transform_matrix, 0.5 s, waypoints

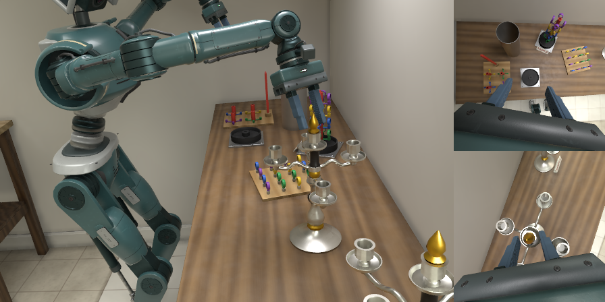R 634 -414 1105, 23 -37 -90, -86 -52 -1, 39. L 437 262 1186, 41 -10 -91, -25 -97 0, 68. Base. Camera 517 -1272 1439, -8 91 -41, 99 4 -10
right matrix: 0.463 -0.857 0.225 0.634 -0.775 -0.515 -0.366 -0.414 0.430 -0.005 -0.903 1.105; gripper: 0.039
left matrix: 0.879 -0.248 0.407 0.437 -0.226 -0.969 -0.102 0.262 0.419 -0.002 -0.908 1.186; gripper: 0.068
base: 0.000 0.000 0.000

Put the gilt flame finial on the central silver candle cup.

right matrix: 0.619 -0.726 0.300 0.590 -0.656 -0.688 -0.310 -0.374 0.431 -0.005 -0.902 1.144
left matrix: 0.879 -0.248 0.407 0.437 -0.226 -0.969 -0.102 0.262 0.420 -0.002 -0.908 1.186
